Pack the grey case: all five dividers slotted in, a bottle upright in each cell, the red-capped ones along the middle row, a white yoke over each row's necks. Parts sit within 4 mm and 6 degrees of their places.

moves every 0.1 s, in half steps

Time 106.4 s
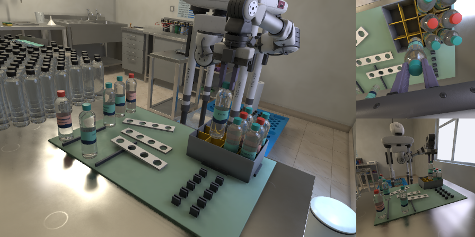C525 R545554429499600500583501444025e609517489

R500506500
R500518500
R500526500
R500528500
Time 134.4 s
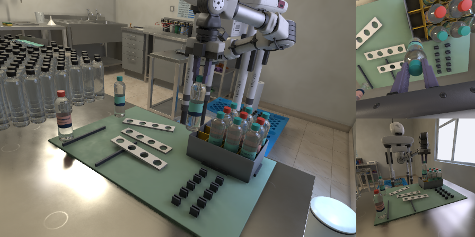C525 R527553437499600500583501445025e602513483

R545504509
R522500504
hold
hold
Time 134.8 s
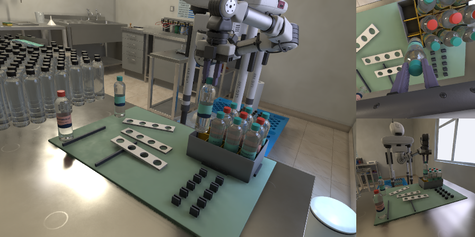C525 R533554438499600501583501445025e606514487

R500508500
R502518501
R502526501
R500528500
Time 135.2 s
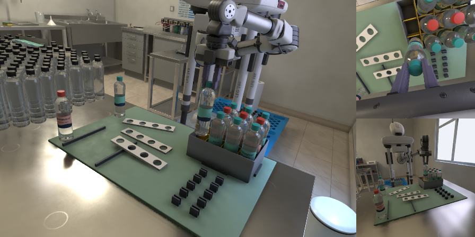C525 R533558438500600500583501445025e607517486

R500530500
R500532500e504510499
R499540502e504512499
R499548502e505518497
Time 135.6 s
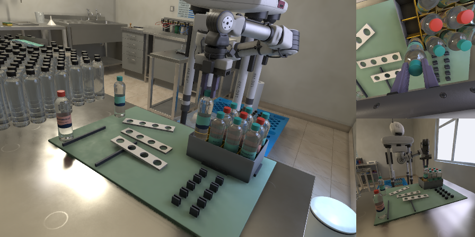C525 R533566438499600500583501445025e608520486

R500556500e505524495
R500556500
R499542502
R499528502500500500522
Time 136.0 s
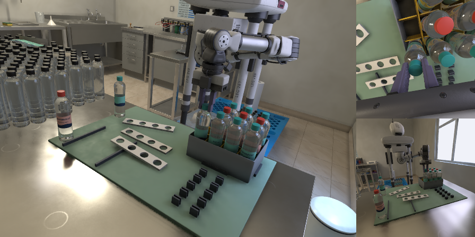C525 R533578438499600501583501445025e610526485

R502514501
hold
hold
hold
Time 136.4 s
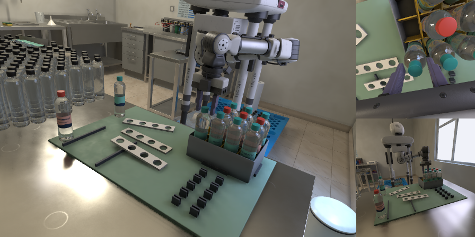C525 R533580438499600500583501445047e610527485

hold
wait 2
R500486500
R498468499
R492456500e490474499
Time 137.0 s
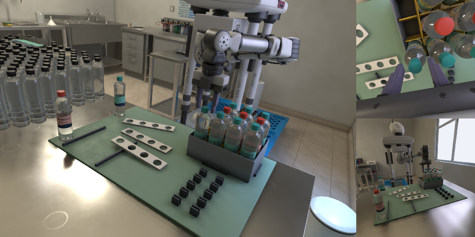C525 R533576438499600500583501445047e609525485

R483452501e483466495
R458464503
R432478504
R413488505
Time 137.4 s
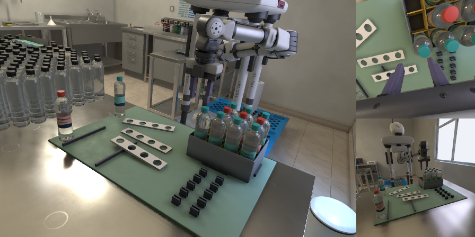C525 R526569438499600500583501445047e603520480

R401490505e430480447
R397492504e423478449
R397492504e420482453
R396494506e417488456
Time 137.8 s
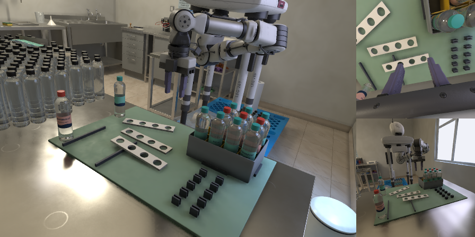C525 R502567439500600501583500445047e587515469

R396494506e414490459
R396496506e410492464
R396498506e407498468
R397500504e406524463
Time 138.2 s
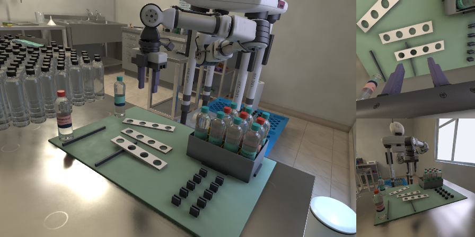C525 R479566441500600501583500445047e567514461

R397500504e405530467
R396502506e402512481
R396504506
R396504506
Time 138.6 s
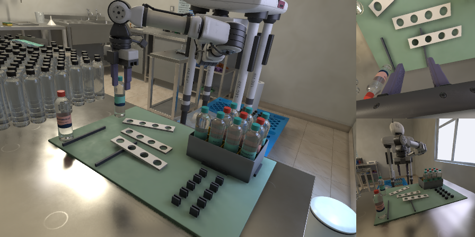C525 R457566442500600501583500445047e545518456

R397508504
R397510504e400508509
R397510504e398506517
R397510504e396512523
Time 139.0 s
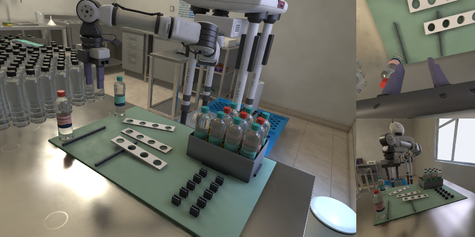C525 R434568443500600501583500445047e522520458

R397512504e396516529
R401512503e398514538
R412510504
R435508502
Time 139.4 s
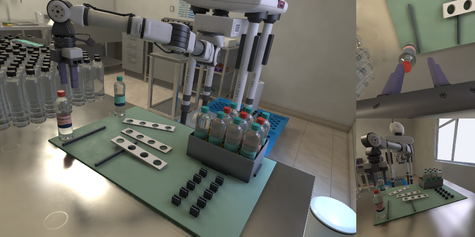C525 R412570444500600501583500445047e499524466

R459506499
R480502498
hold
hold
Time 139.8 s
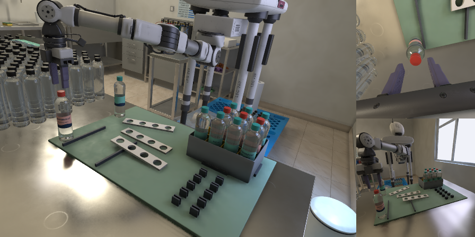C525 R407571444500600501583500445047e492525469

R501500498
R501502498
R500516500
R500532500
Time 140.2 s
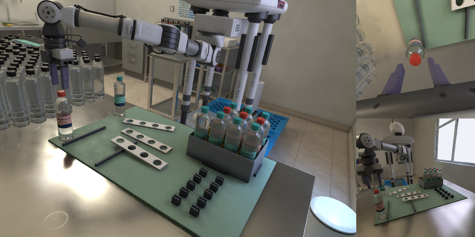C525 R407572444500600501583501445047e493526469

R500542500
R500540500500500500460
R500526500500500500460
R500512500500500500460
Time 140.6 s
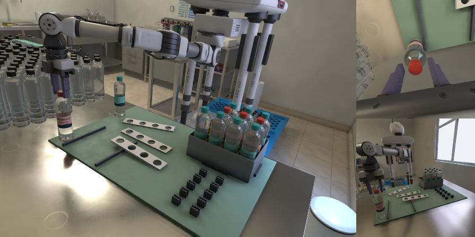C525 R407580444500600501583500445047e493530467

hold
hold
R500500500500500500463
hold
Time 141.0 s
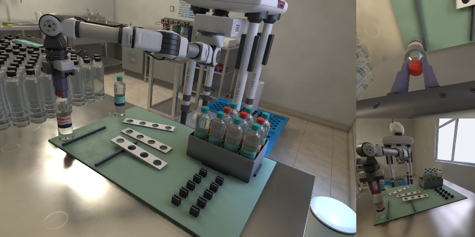C525 R407581444500600501583500445025e493530467

hold
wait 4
R500484500
R502468501
R510448501e512470503
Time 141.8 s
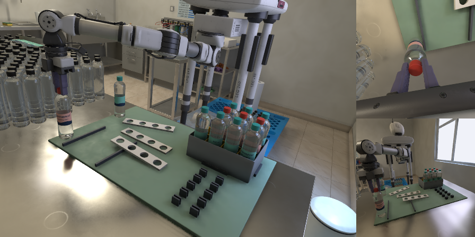C525 R407577444500600501583500445025e493529468

R524436503e524462496
R552444506e558466477
R578462511e587468462
R593472516e604470463
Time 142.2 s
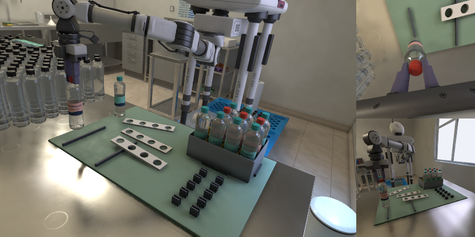C525 R420567446500600500583500445025e505521463

R600474522e606472470
R600474528e608478476
R601474533e606478484
R600476534e602478491
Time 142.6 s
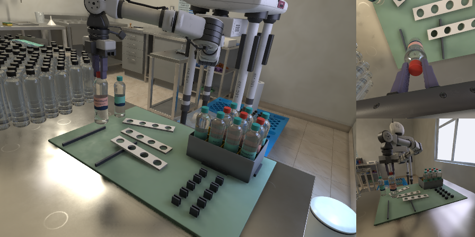C525 R442562452500600500583500445025e528516458

R600478534e600480499
R600480534e598482505
R600480534e599486509
R600480534e598490515
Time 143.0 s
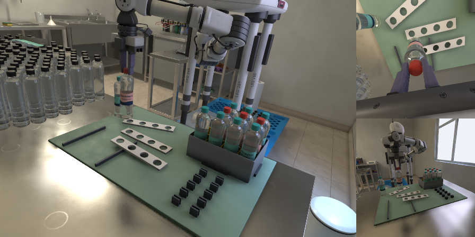C525 R464558460500600500583500445025e550512458

R601482533e598494519
R602484529e599500524
R603486525e600504530
R605488519e598510534
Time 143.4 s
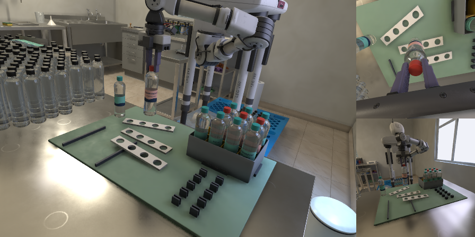C525 R486555466500600500583500445025e572512464

R605486511e599518538
R605488503e596524544
R605490496e593530547
R606492486e589528554
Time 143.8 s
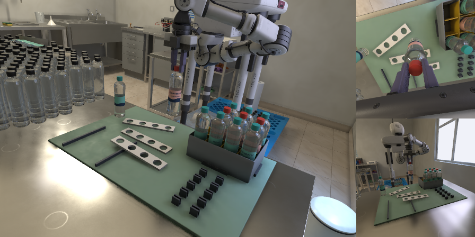C525 R509553466500600500583500445025e593517473

R605492475e586506572
R600494464e574498575
R595496456e562492576
R589500450e548502559
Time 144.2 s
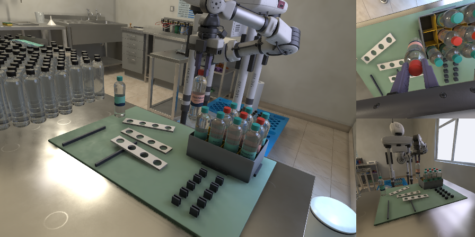C525 R530553458500600501583501445025e610518489

R578502451e535500547
R557502460e520486539
R535502472e510488524
R516500486e504496509
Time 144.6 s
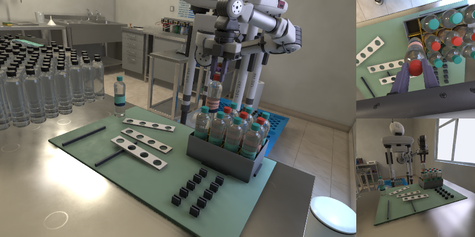C525 R541554450500600500583501445025e615517497

hold
hold
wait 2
R499506502
R498518501
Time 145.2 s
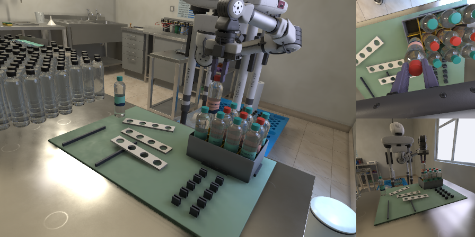C525 R541555450500600500583500445025e615517497

R499526502
R500528500
R500530500
R500532500e504512499
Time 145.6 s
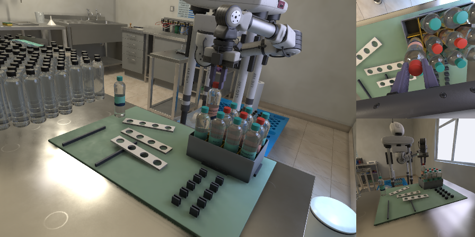C525 R541561450500600500583500445025e616521497

R500540500e508514502
R499548502e507524498
R499556502e507526498
R500556500e507526498
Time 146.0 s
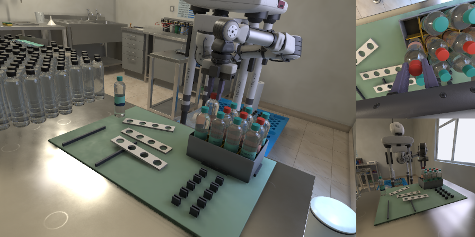C525 R541572450499600500583500445025e618525496

R502544501e504520499
R499530502500500500522e502512499
R500514500
hold
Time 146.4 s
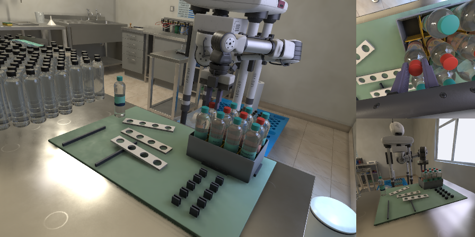C525 R541580450499600500583500445027e618529496

hold
hold
hold
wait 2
R500484500
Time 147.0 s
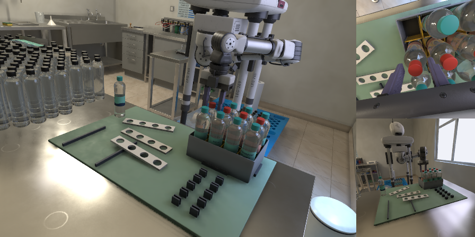C525 R541580450499600500583501445047e618529496

R499470502
R495458505
R485452508
R465462519e481470486
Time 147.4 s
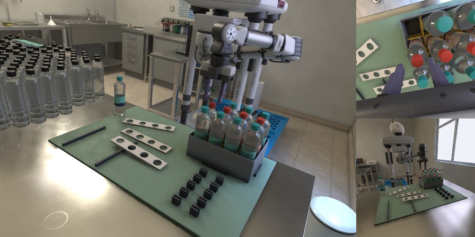C525 R540571451499600500583500445047e617525496

R443478532e474468476
R426486542e464468465
R416490547e456468457
R413492550e448468454
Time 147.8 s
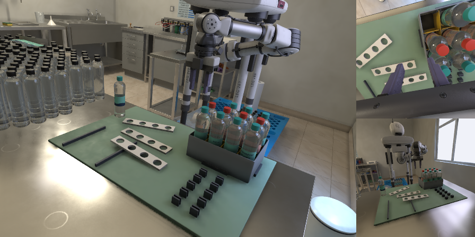C525 R525567460500600500583500445047e609518489

R413492550e441472450
R413494550e435498436
R411494550e427500434
R411498550e418502436
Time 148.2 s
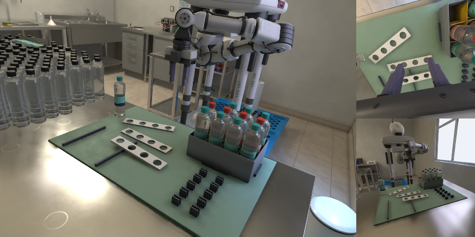C525 R506566471500600500583500445047e595514476

R411498550e412504438
R411500550e407498447
R413502550e398508449
R413506550e396508456
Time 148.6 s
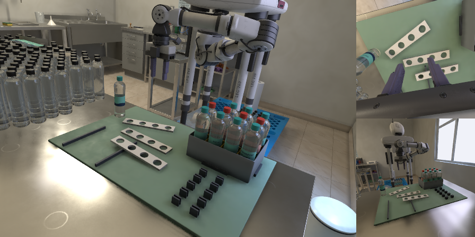C525 R486566482501600500584500445047e574515463

R411508550e395496468
R411508550e386512470
R413508550e388516477
R413510550e392500492
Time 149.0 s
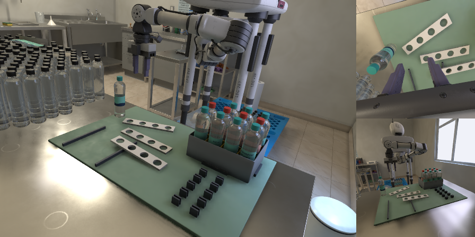C525 R467568493501600501583499445047e549516457

R414512548e398490502
R418512548501500502500e406492509
R426512542e413512507
R444508530e429532501
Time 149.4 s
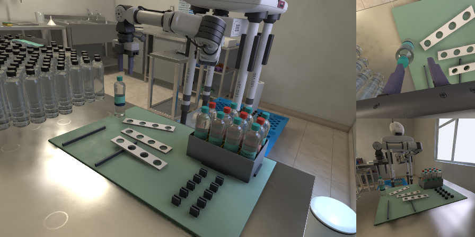C525 R449570503501600501584500445047e527516458

R463506521e452526501
R483502510
hold
hold
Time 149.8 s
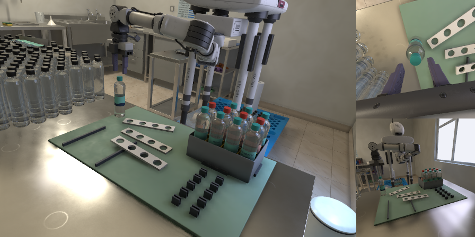C525 R444571505500600501584500445047e521519458

R500500500
R500504500
R500516500
R500530500
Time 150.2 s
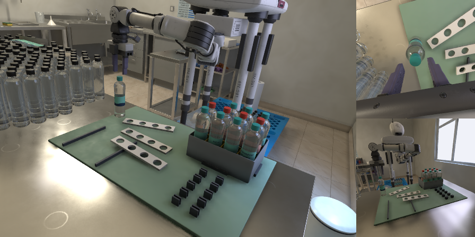C525 R445572505500600501584500445047e521520458

R500540500
R500542500500500500460
R500528500500502500460
R500512500500502500460
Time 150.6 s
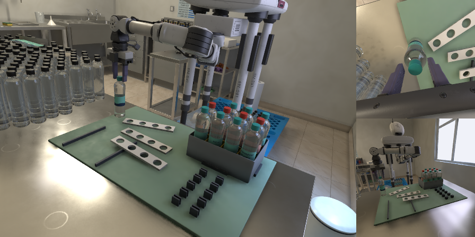C525 R444580505500600501583500445047e520524457

R500502500500500500500
R500500500500500500460
R500500500500500500470
hold
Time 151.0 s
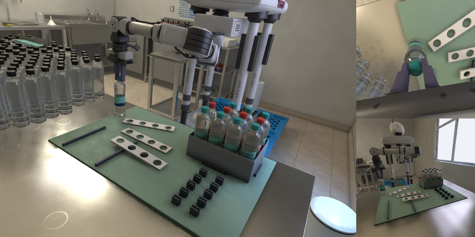C525 R444581506500600501583500444025e520524457

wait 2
R500486500
R502468499
R509448496e513472506
R522438496
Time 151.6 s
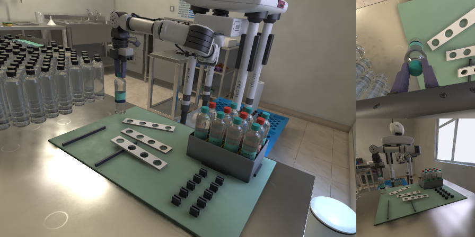C525 R445575505501600501583500444025e522521457

R548444491
R573458485
R587468479
R594470477e599498495
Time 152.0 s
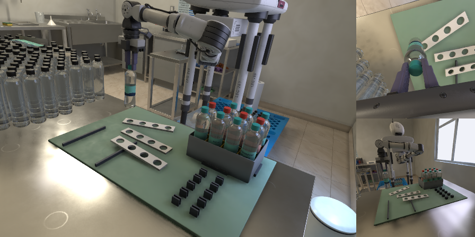C525 R459565502500600501583501444025e536519456

R597472473e604502500
R597474471e605510504
R598476469e607518509
R598476467e616504524
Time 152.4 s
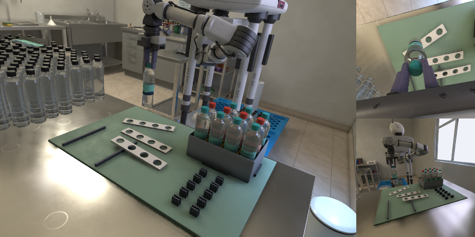C525 R481560496500600501583501444025e559521457

R597476467e622492538
R595478464e623490551
R596482462e618496560
R595482458e618492575
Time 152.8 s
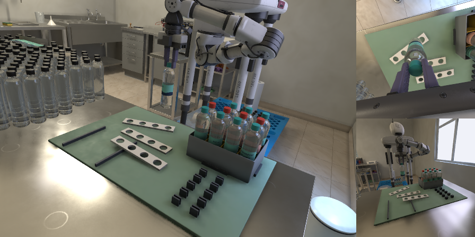C525 R501556488500600501583501444025e586520467

R595484458e611490585
R595486456e600496588
R593488456e587496591
R590490453e573494593
